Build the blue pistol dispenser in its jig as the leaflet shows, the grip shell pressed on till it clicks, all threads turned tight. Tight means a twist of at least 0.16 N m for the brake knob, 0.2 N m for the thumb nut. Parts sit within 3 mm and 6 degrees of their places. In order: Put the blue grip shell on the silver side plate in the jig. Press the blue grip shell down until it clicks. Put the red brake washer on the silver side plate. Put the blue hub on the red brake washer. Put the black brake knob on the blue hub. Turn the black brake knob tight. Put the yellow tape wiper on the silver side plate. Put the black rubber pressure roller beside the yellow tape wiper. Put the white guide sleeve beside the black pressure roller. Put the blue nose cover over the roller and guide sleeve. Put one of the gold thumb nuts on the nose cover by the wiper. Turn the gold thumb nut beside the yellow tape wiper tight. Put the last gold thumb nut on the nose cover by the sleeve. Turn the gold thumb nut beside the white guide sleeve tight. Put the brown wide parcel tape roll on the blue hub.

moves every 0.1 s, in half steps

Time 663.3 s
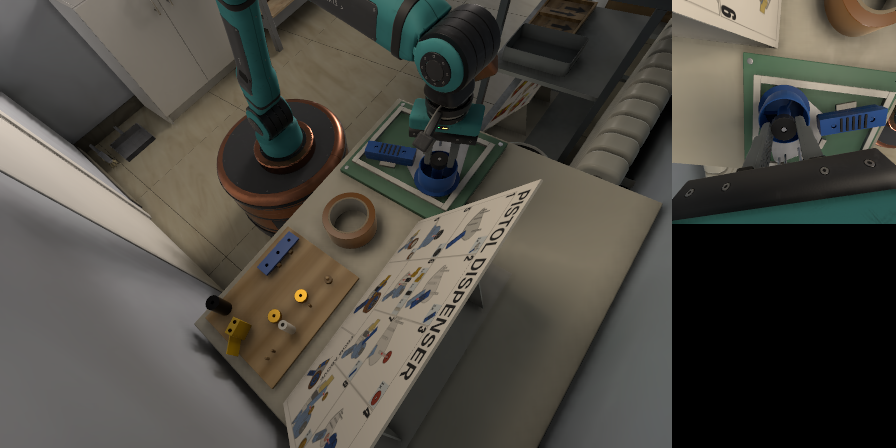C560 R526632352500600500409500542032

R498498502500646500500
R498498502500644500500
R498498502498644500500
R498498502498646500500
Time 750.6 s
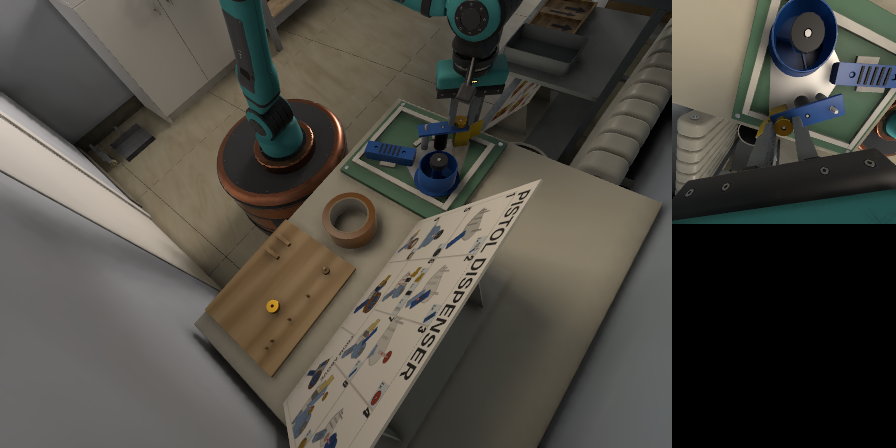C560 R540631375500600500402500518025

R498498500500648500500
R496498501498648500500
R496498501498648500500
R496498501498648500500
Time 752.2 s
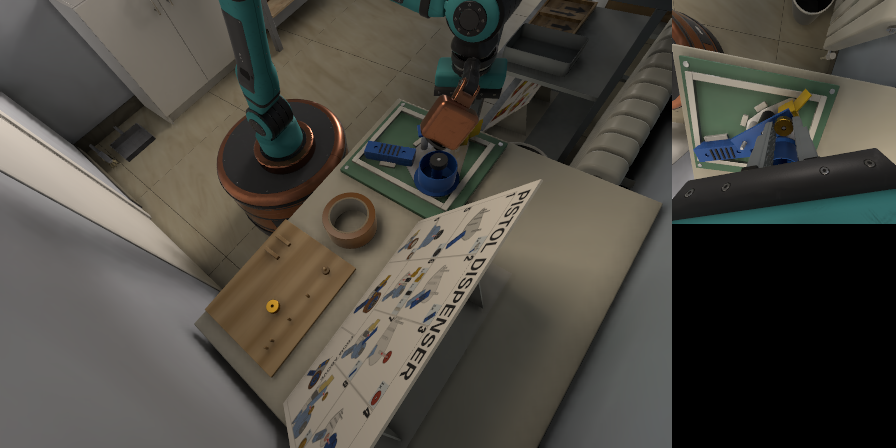C560 R540631374500600500593500464025

R498498502500648502500
R498498502500648500500
R500498502500648500500
R500498500500648500500
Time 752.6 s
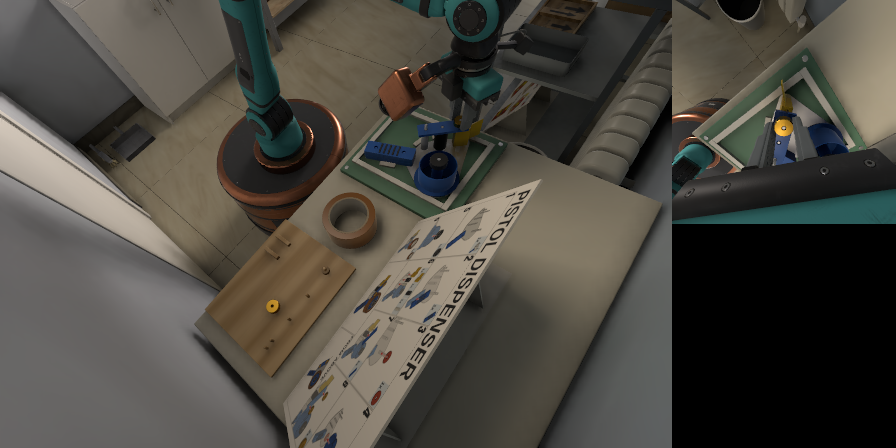C560 R539631374500600500536500407025

R500500500500648500500
R498500500500640500500
R498498500500600500500
R498498500500556500500
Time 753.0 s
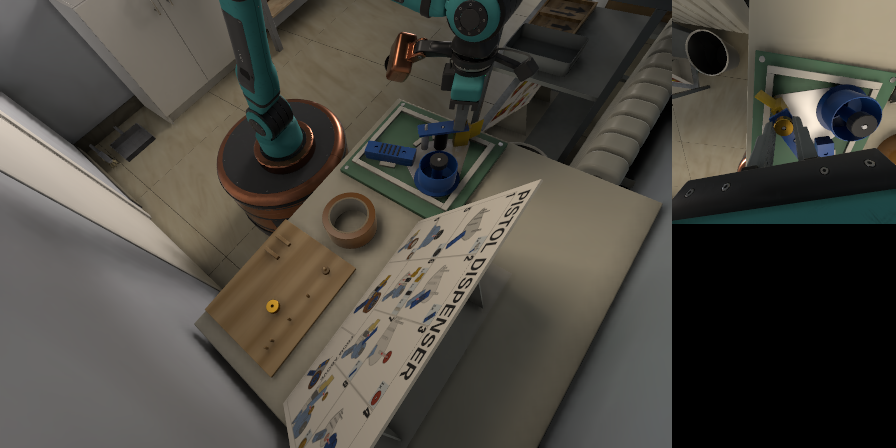C560 R540631374500600500466500406025

hold
hold
hold
hold
R498498500500500500510
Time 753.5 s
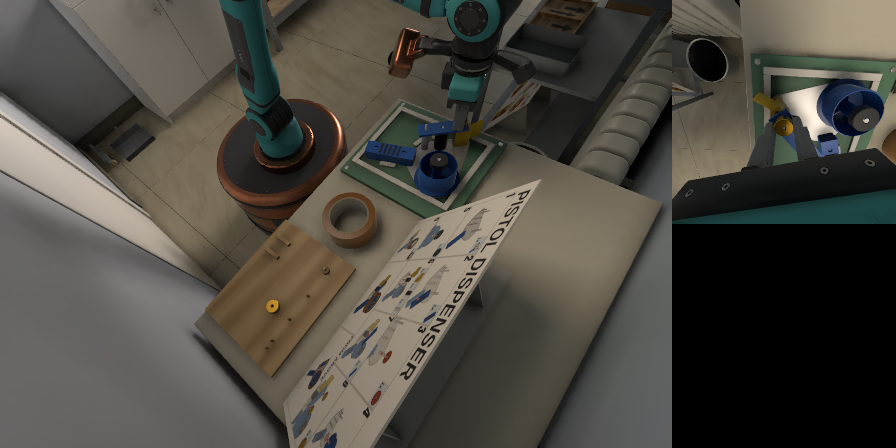C560 R540631374500600500462500408025

R498498500500500500508
hold
hold
R498498502500476500500
R498498502500432500500
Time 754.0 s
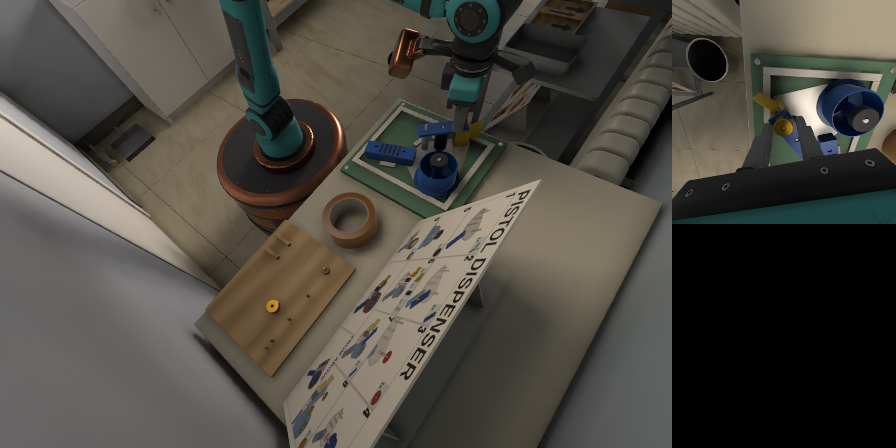C560 R540631374500600500463500407033

R498498502500388500500
R498498500500364500500
R498498500500354500500
R498498500500354500500
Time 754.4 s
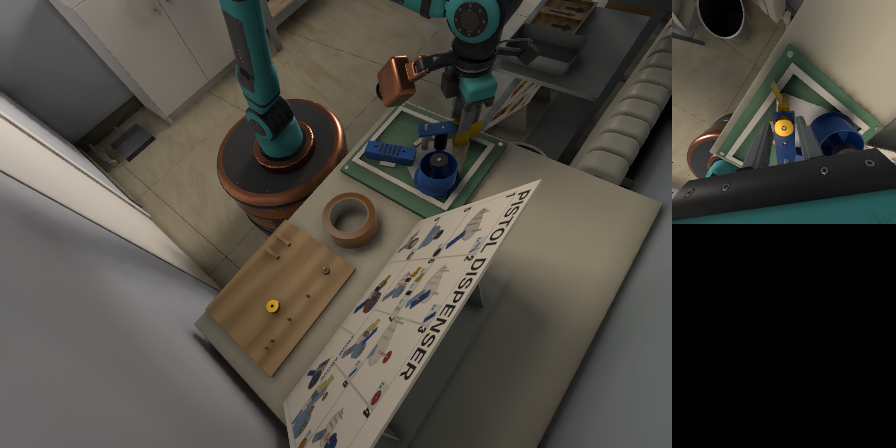C560 R540631374500600500529500404033

R498498500500352500500
R498496502500352500500
R498496502500352500500
R498496502500354500500
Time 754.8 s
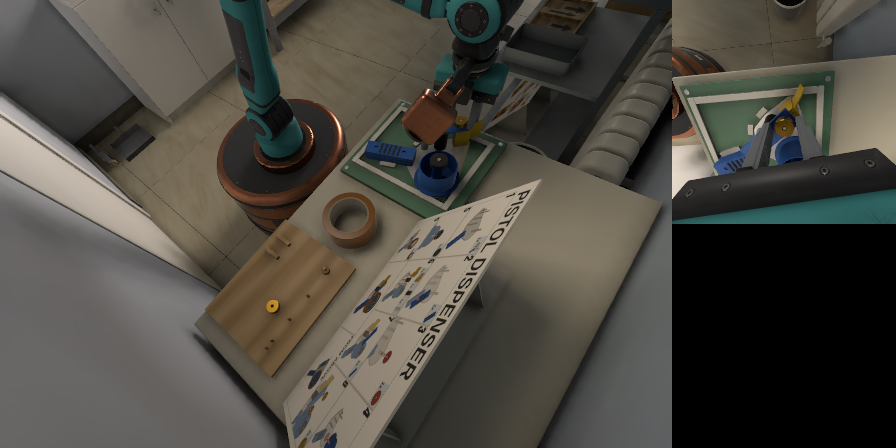C560 R540631374499600500591501458033

R498498500500354498500
R498498500500354498500
R498498500500352498500
R498498500500352500500
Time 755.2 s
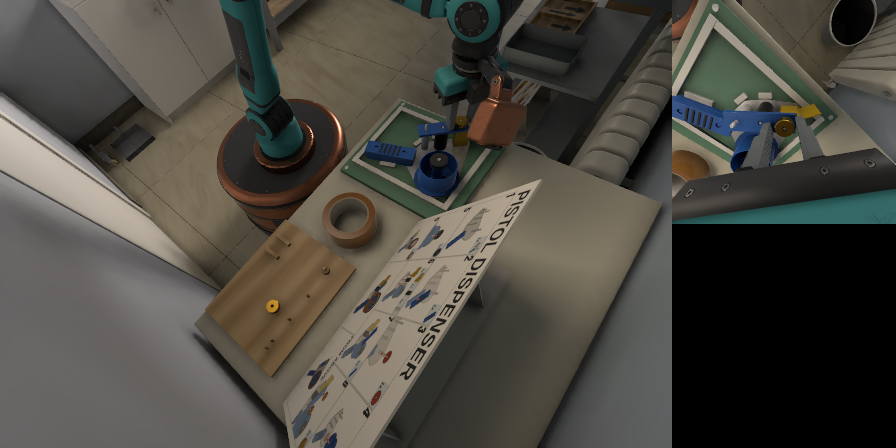C560 R540631374500600500593500538033

R498498500502352500500
R498498500502354500500
R498496500502354500500
R498496502502354498500
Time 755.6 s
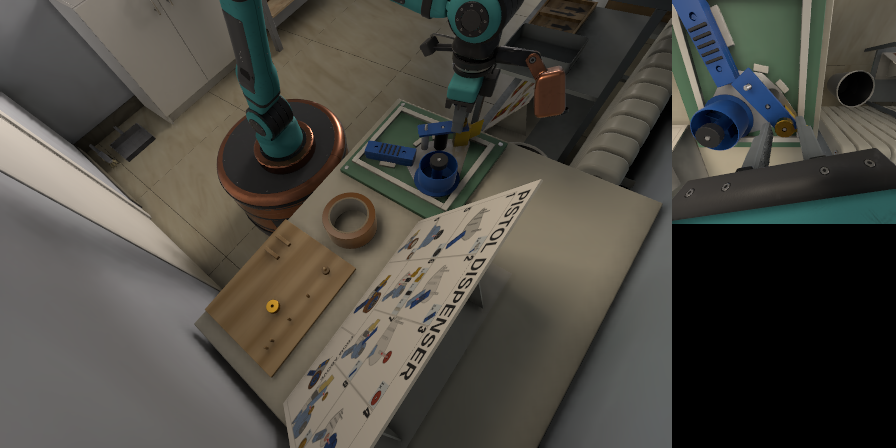C560 R540632374499600500534500594033

R498496502502352500500
R498498500502352500500
R500498500502352500500
R500498500502354500500
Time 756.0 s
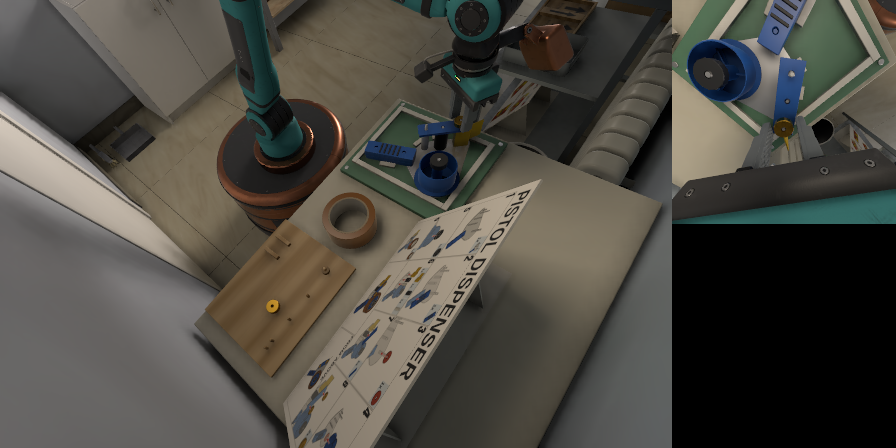C560 R540631374499600500454500589033

R498498500502354500500
R498498500502354500500
R498498500502352500500
R498498500500352500500
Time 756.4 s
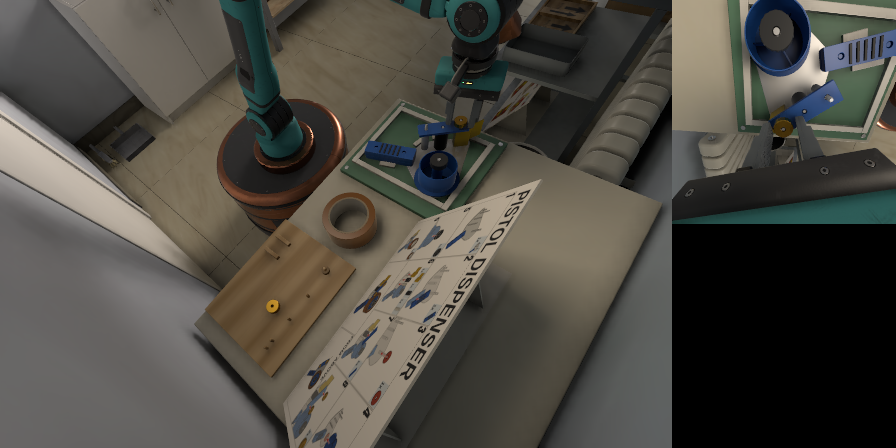C560 R540631374500600500403500526033

R498498502500352500500
R498496502500352500500
R498496502500378502500
R498498500500422502500
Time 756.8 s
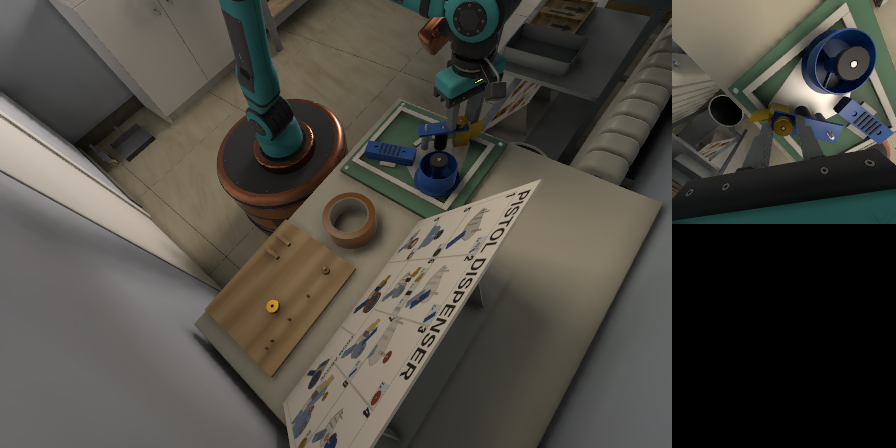C560 R540631374500600500415500447033

R498498500
hold
R498496500500498500467
hold
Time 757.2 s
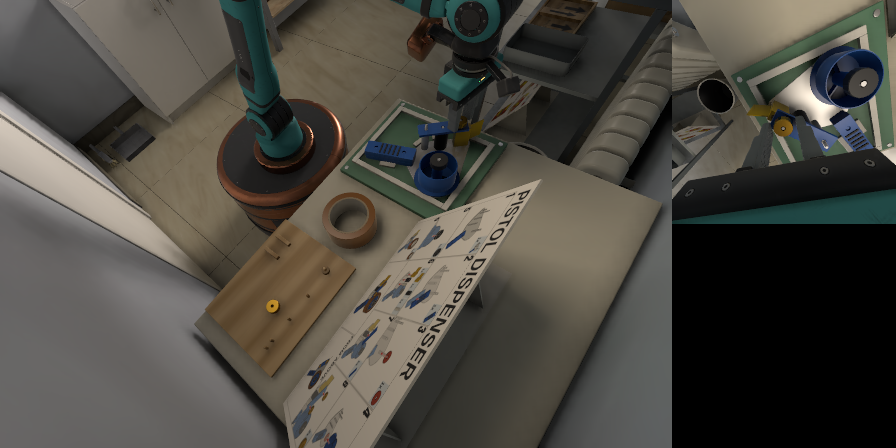C560 R540631374500600500424500435027

hold
R498498500
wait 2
R498498500500546500500
R498498500500594500500
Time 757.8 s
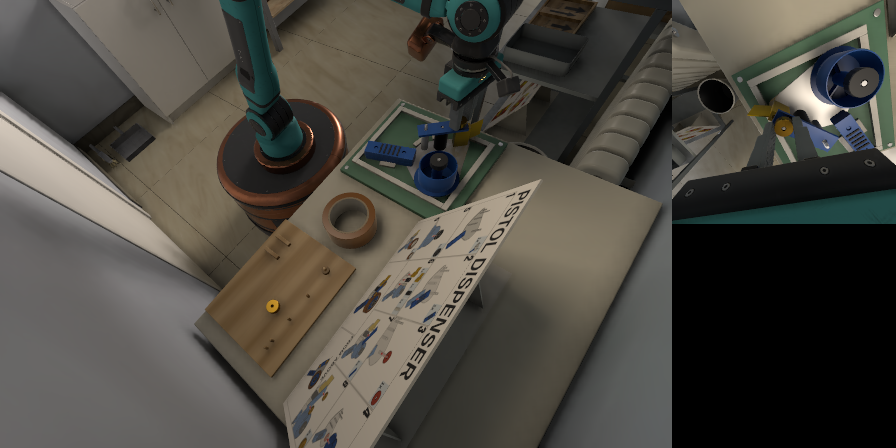C560 R540631374500600500422500438025

R498498500500632500500
R498498500500644500500
R498498500498646500500
R498498500498646500500
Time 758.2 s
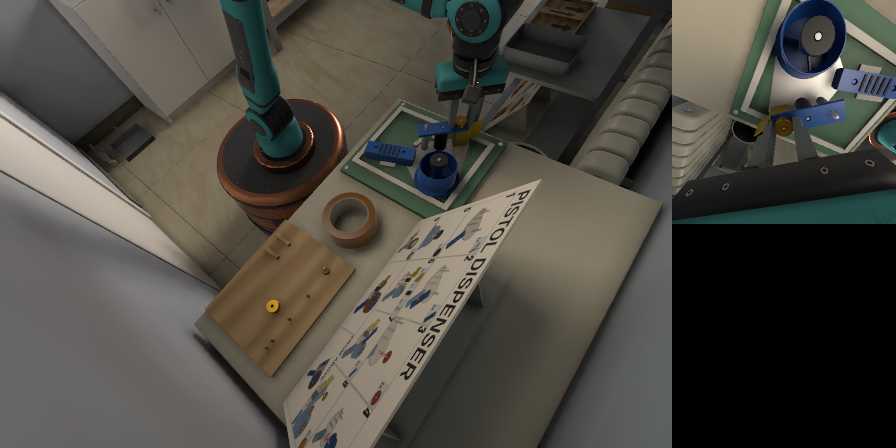C560 R540631374500600500400499509025

R498498500498648500500
R498498500498648500500
R498498500498648500500
R498498500498646500500
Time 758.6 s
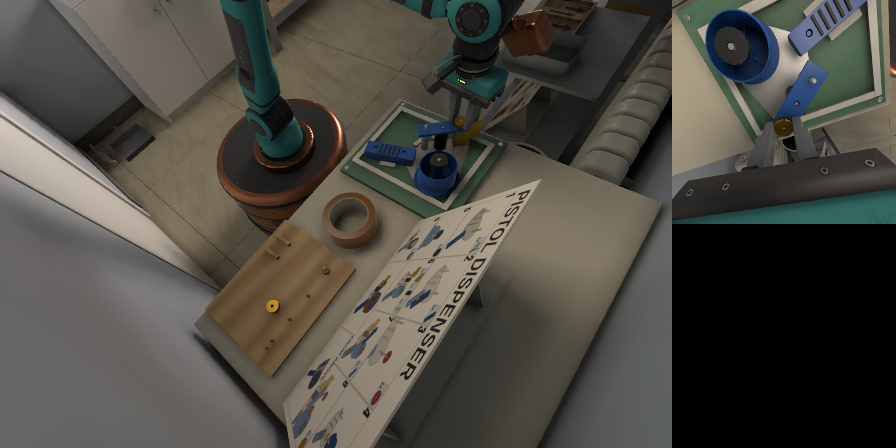C560 R540632374499600500440499580025

R498498500498646500500
R496498501498646500500
R496498501498648500500
R496498501498648500500
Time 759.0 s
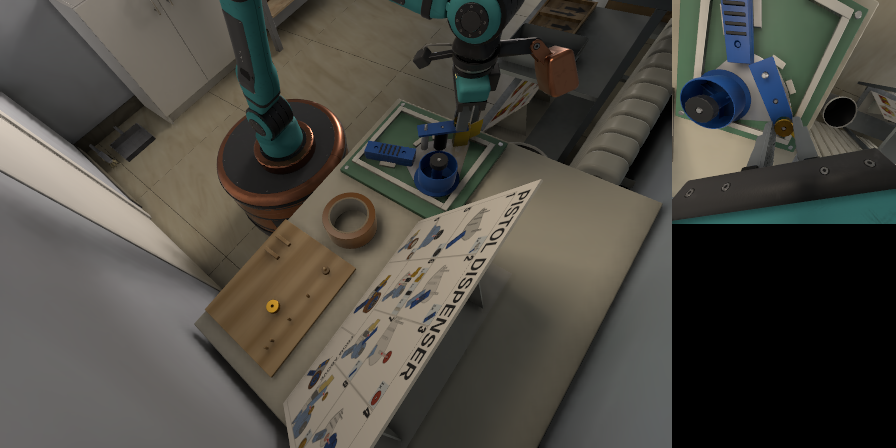C560 R540632374500600501518499598025

R498498500496648501500
R498498500496648501500
R498498500496646503500
R498498500498646502500
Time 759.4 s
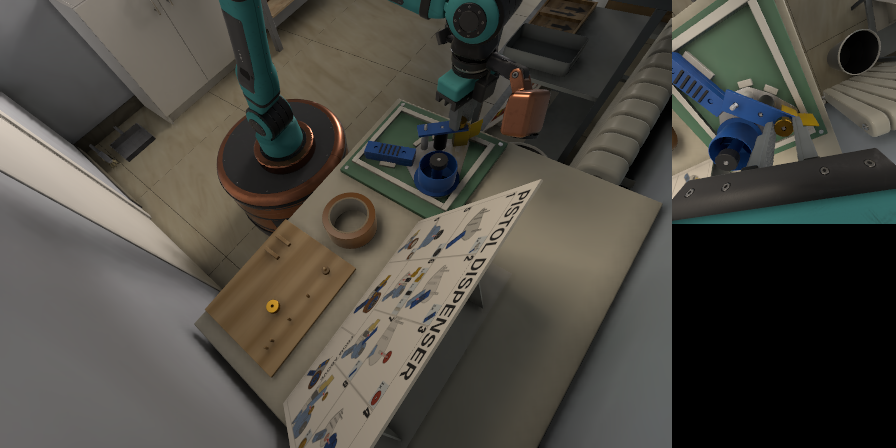C560 R540632374501600500585499553025

R498498500498646502500
R498498500498648502500
R498498500498648502500
R498498500500648502500
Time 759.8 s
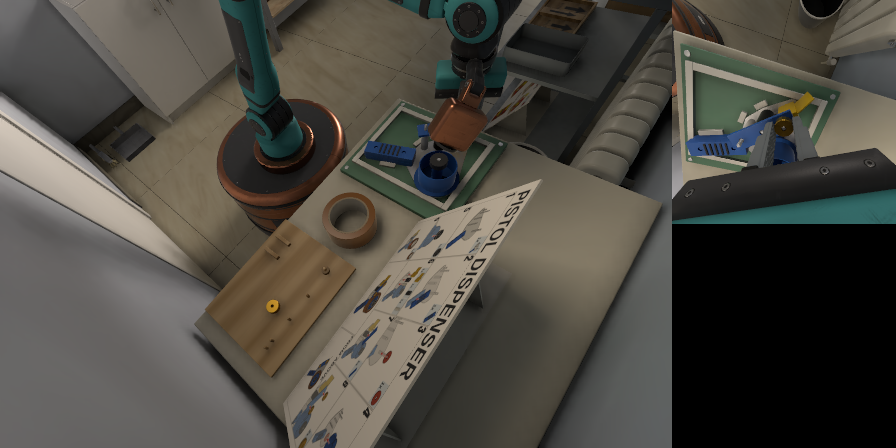C560 R540632374501600500596499473025

R498498500500648502500
R498498500500648502500
R498498500500646502500
R498498500500646502500
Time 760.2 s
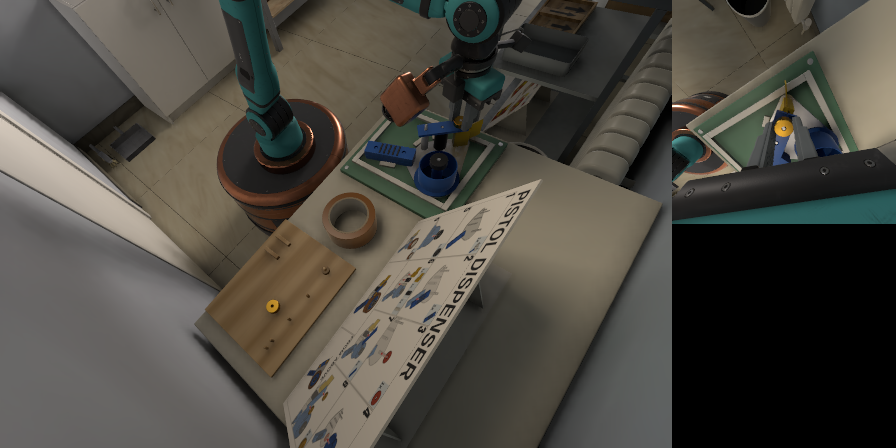C560 R540632374500600499545499411025

R498498500500646500500
R498498500500640500500
R498498500500602500500
hold
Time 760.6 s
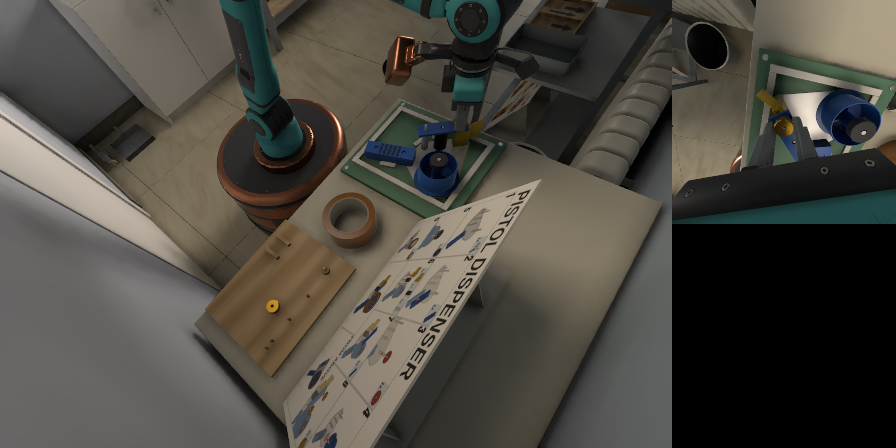C560 R540632374500600500470500405025

hold
R498498500500506500500
hold
hold
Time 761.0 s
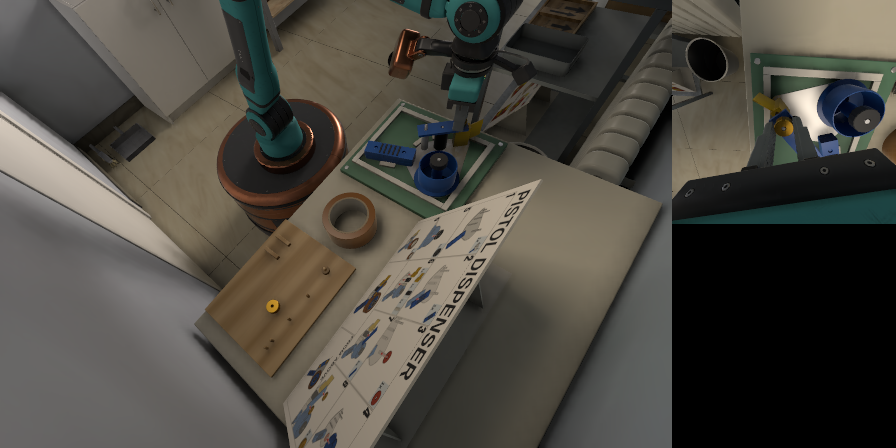C560 R540632374500600500462500408025

hold
R498498500500500500510
R498498500500500500508
hold
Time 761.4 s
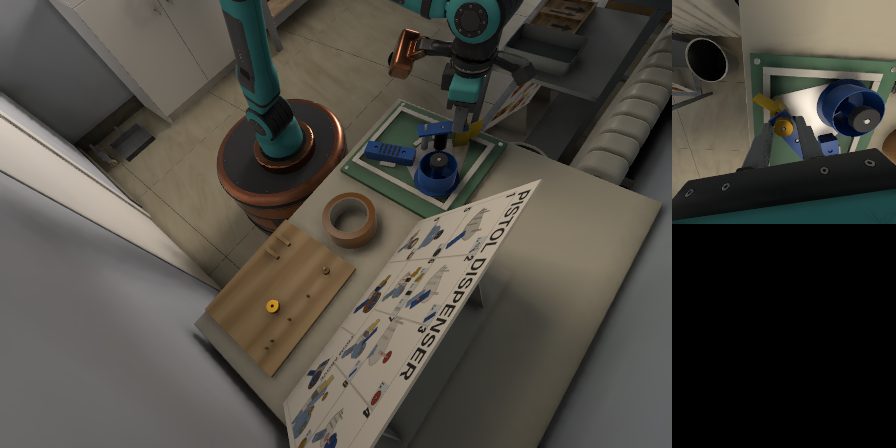C560 R540632374500600500462500408033

hold
R498498502500474500500
R498498502500430500500
R498498500500388500500
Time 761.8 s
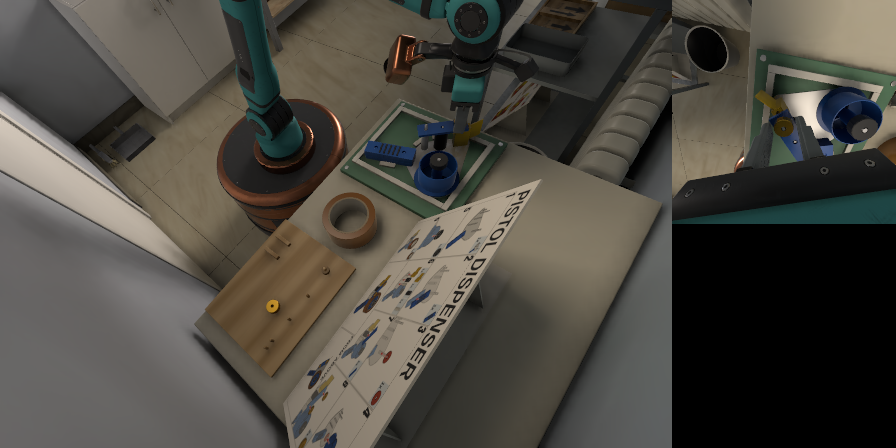C560 R540632374500600500481500402033

R498496500500364500500
R498496500500356500500
R498496502500354500500
R498498502500352500500
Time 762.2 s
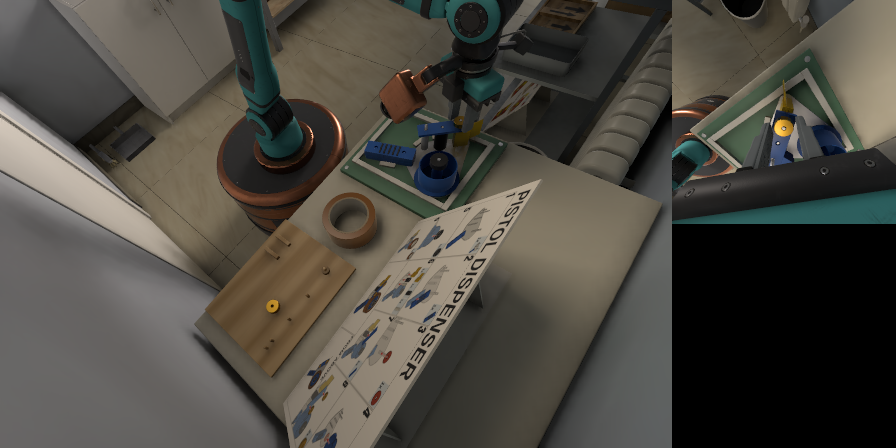C560 R540632374500600500557500418033

R498498502500352500500
R498498500500352500500
R498496500500354500500
R498496500500354500500
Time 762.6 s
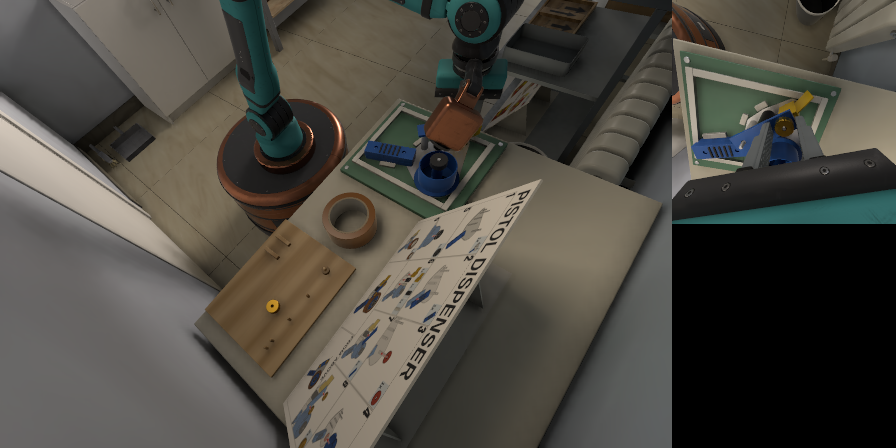C560 R540632374499600500599501487033

R498496500502354498500
R498498500502352498500
R498498500502352498500
R498498502500352500500
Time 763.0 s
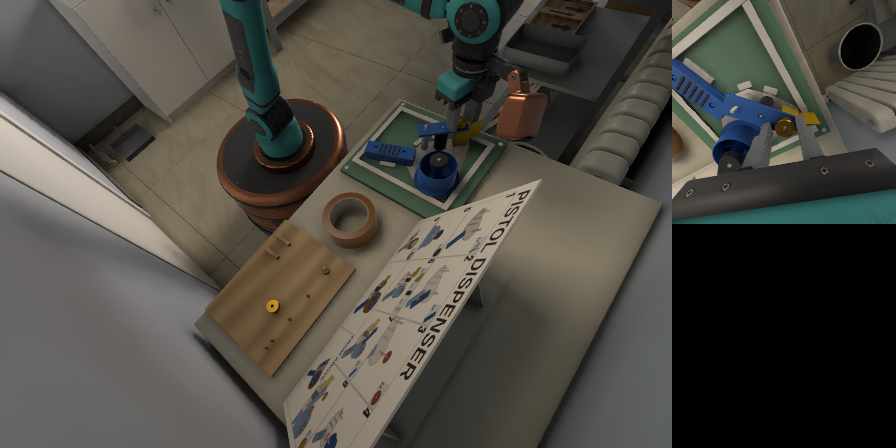C560 R540632374500600500576500565033

R498496502500354500500
R498496502500354500500
R498496500502354500500
R498498500502352500500
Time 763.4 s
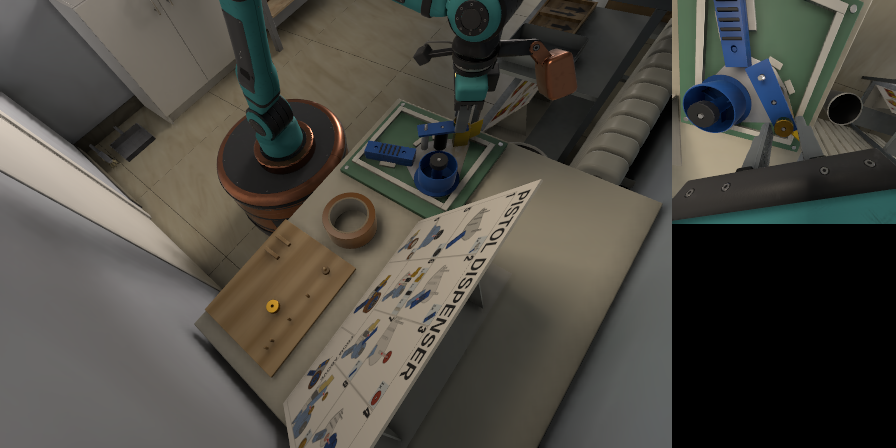C560 R540631374499600499504501600033

R498498500502352500500
R498498500502352500500
R498496500502354500500
R500498500502354500500
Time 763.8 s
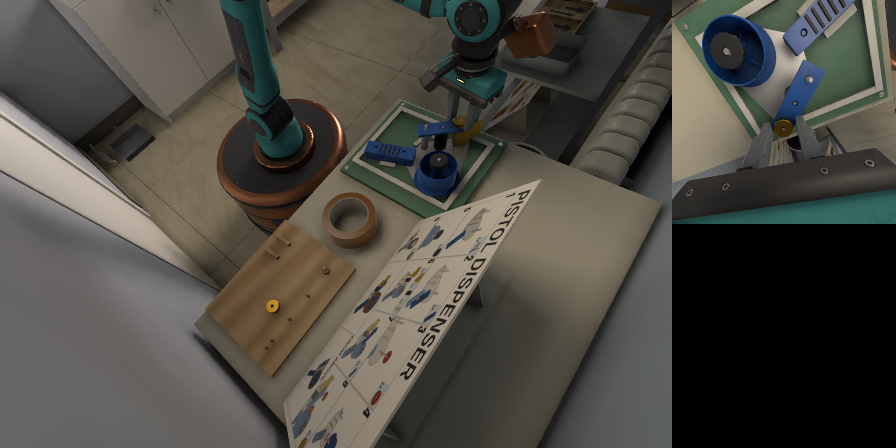C560 R539631374500600499429500570033

R500498500502354500500
R498498500502352500500
R498496500502352500500
R498496500500352502500
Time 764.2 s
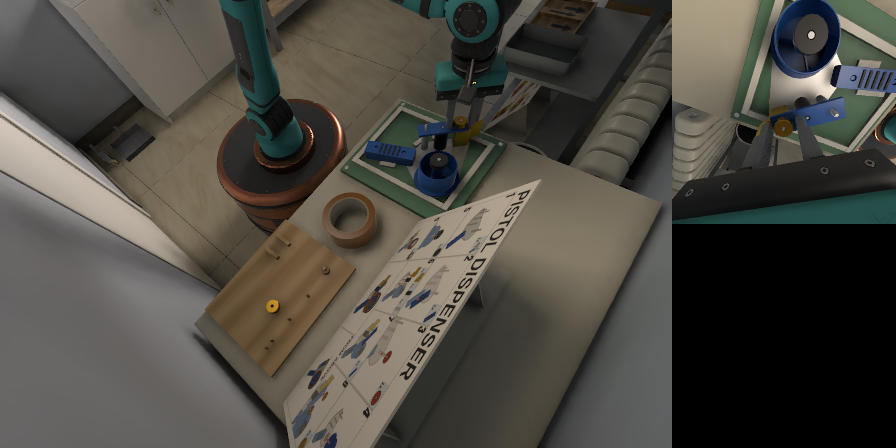C560 R540631374500600500400500494033

R498496502500354502500
R498498502500378502500
R498498502500422500500
R498498500500464500500
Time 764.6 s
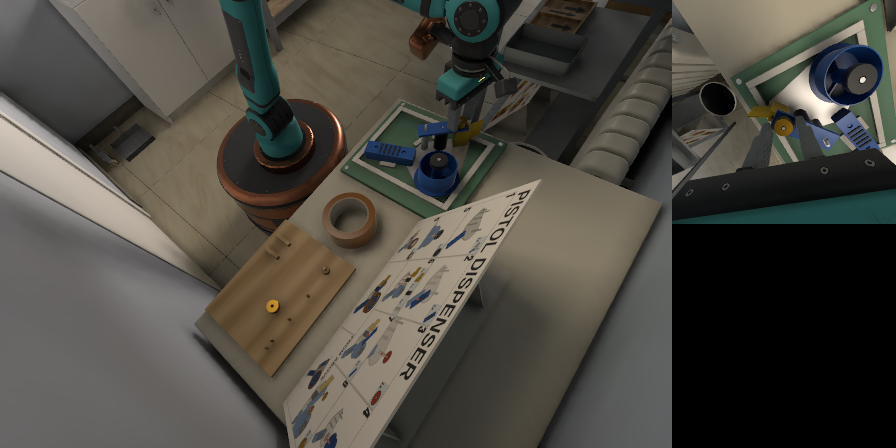C560 R540631374500600500423500436033

hold
R498498500500498500467
hold
hold
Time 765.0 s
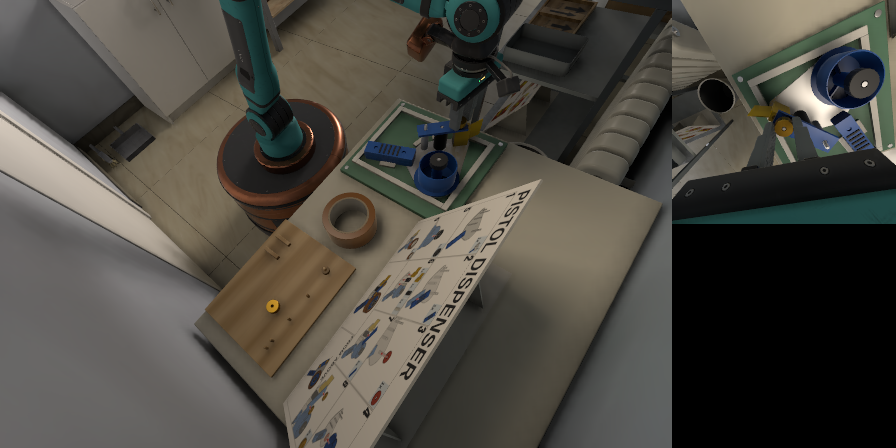C560 R540631374500600500424500435024

hold
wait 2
R498498500500546500500
R498498500500592500500
R498498500500632500500
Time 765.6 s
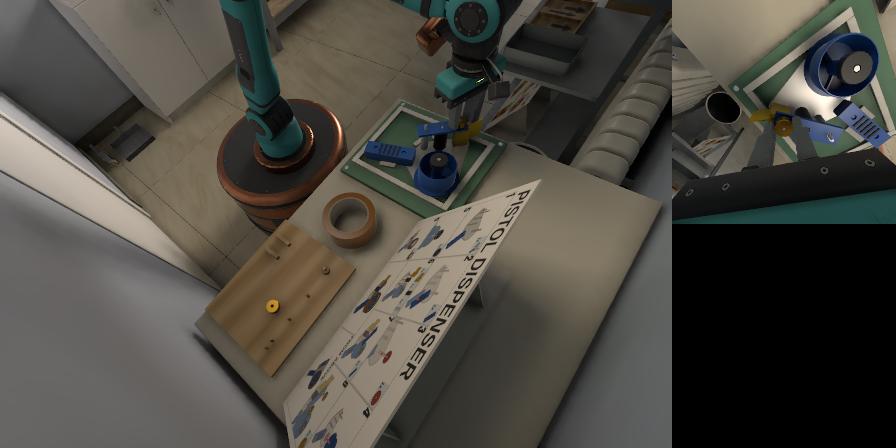C560 R540632374500600500409500459024

R498498500500644500500
R498498500500646500500
R498498500500646500500
R498498500498646500500
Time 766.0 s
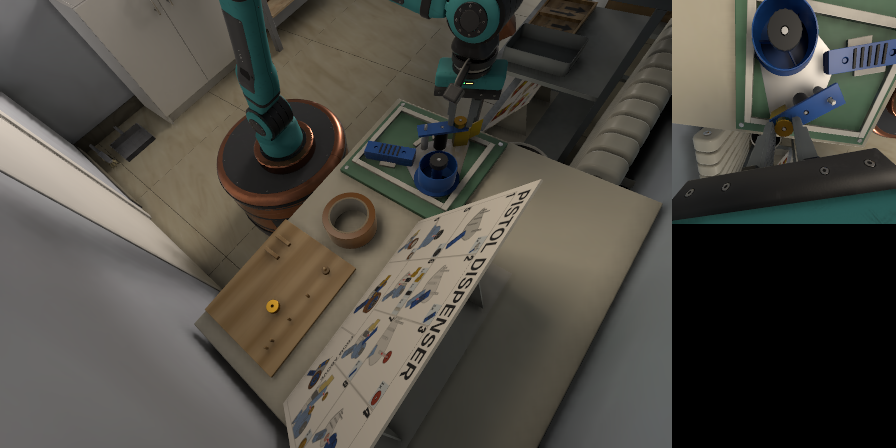C560 R540632374500600500408500539024

R498498500498648500500
R498498500498648500500
R498498500500648500500
R498498500498648500500
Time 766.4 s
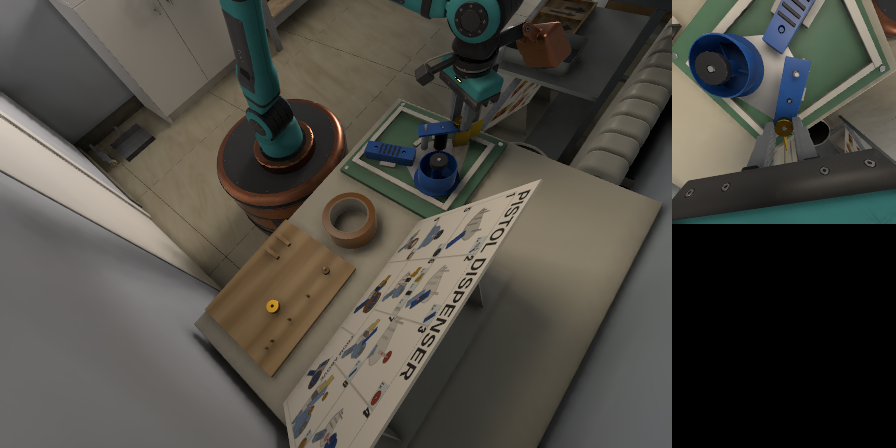C560 R540632374500600500467500594024

R498498500498648500500
R498498500498648500500
R498498500498646500500
R498498500498646500500
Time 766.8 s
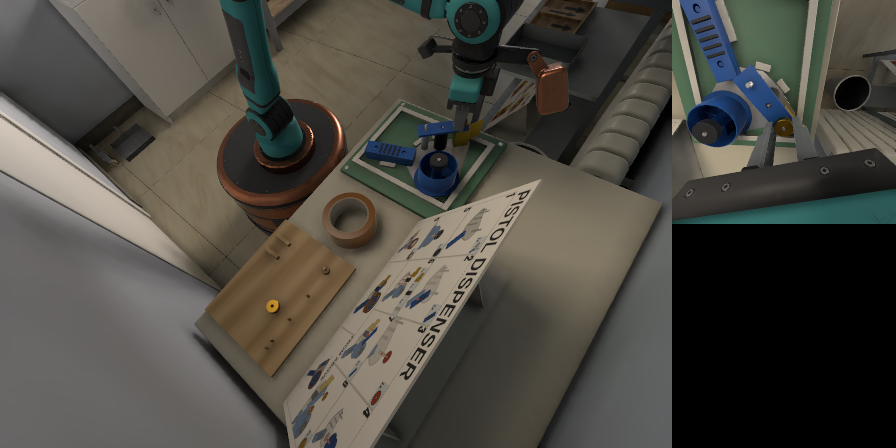C560 R540632374500600501547500588024

R498498500498646500500
R498498500498648500500
R498498500498648502500
R498498500498648502500
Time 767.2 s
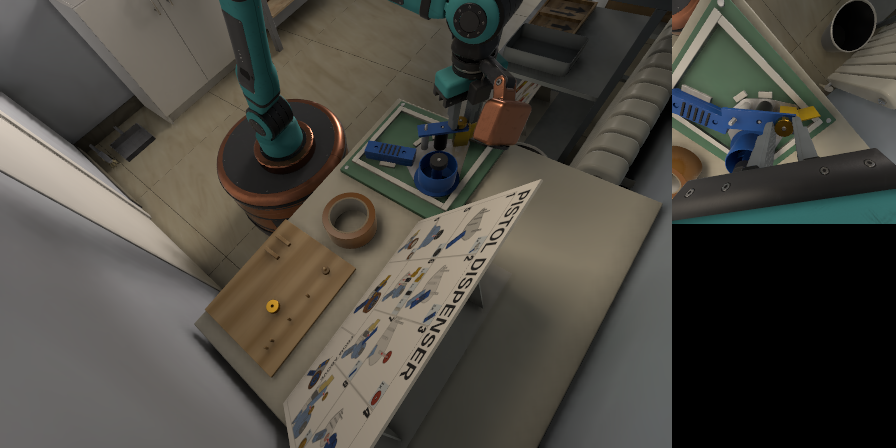C560 R540632374501600501597499525024

R498498500498648502500
R498498500498648502500
R496498501498646502500
R496498501500646502500
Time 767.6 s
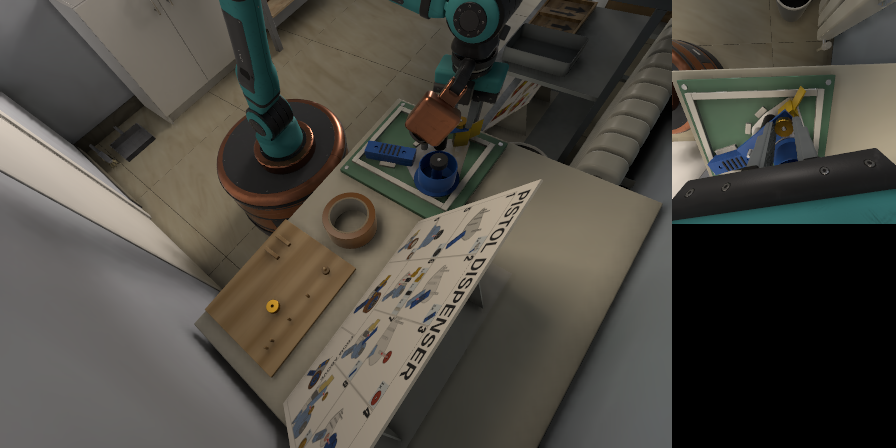C560 R540632374501600500584499445024

R496498501500646502500
R498498500500648502500
R498498500500648502500
R498498500500648502500
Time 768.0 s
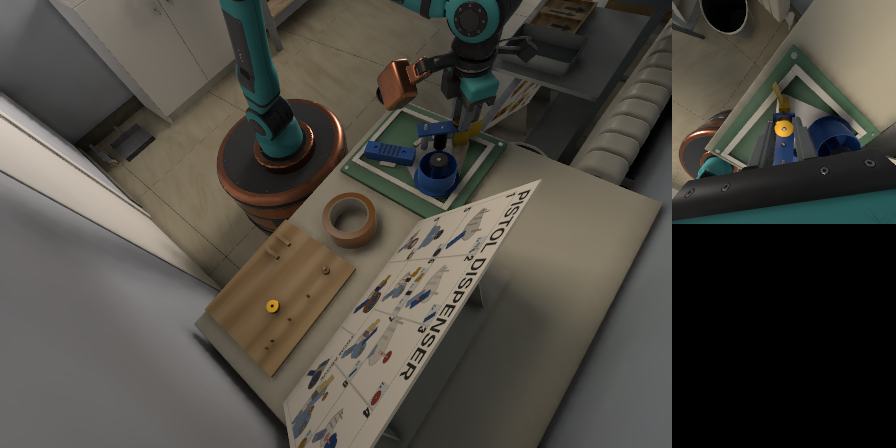C560 R540632374500600500516500401024

R498498500500640500500
R498498500500602500500
hold
hold
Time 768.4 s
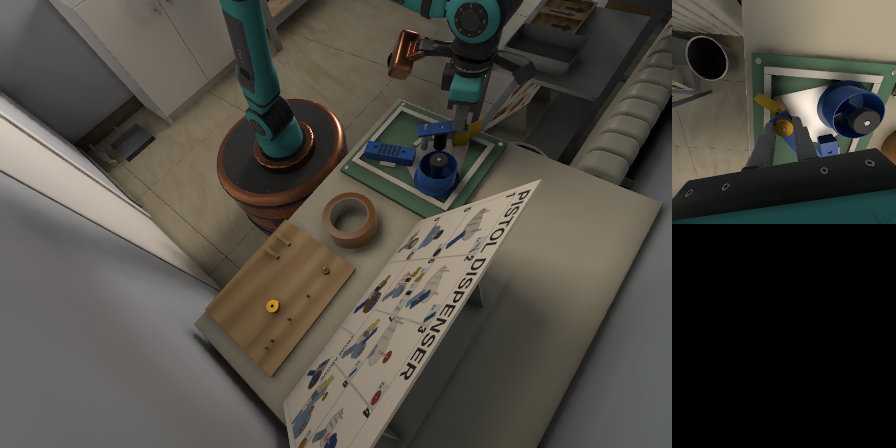C560 R540632374500600500462500407024

hold
hold
hold
R498498500500500500510
R498498500500500500508
